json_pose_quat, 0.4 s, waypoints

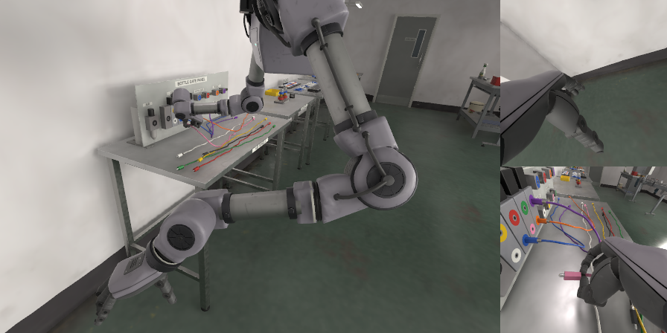R 348 -570 104, 32 -30 -90, -77 -63 -7, 0, tips 14 36 108, 21 52 110, 5 45 63, -12 43 56, -28 40 51. L 311 392 64, 0 0 -100, -100 0 0, 96, tips 15 12 123, 26 -105 124, 5 -106 125, -16 -106 122, -40 -102 103. Base. Camera 143 750 542, -8 -89 -45, -100 6 5
{"right": {"position": [0.348, -0.570, 0.104], "rotation": [0.065, 0.876, -0.426, 0.216], "gripper": 0.000, "thumb": [0.014, 0.036, 0.108], "index": [0.021, 0.052, 0.110], "middle": [0.005, 0.045, 0.063], "ring": [-0.012, 0.043, 0.056], "little": [-0.028, 0.040, 0.051]}, "left": {"position": [0.311, 0.392, 0.064], "rotation": [0.000, -0.707, 0.707, -0.001], "gripper": 0.096, "thumb": [0.015, 0.012, 0.123], "index": [0.026, -0.105, 0.124], "middle": [0.005, -0.106, 0.125], "ring": [-0.016, -0.106, 0.122], "little": [-0.040, -0.102, 0.103]}, "base": [0.000, 0.000, 0.000]}

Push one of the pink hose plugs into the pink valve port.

{"right": {"position": [0.325, -0.676, 0.098], "rotation": [0.065, 0.877, -0.425, 0.215], "thumb": [0.016, 0.046, 0.104], "index": [0.020, 0.043, 0.104], "little": [-0.027, 0.039, 0.051]}, "left": {"rotation": [0.001, -0.707, 0.707, 0.000]}}
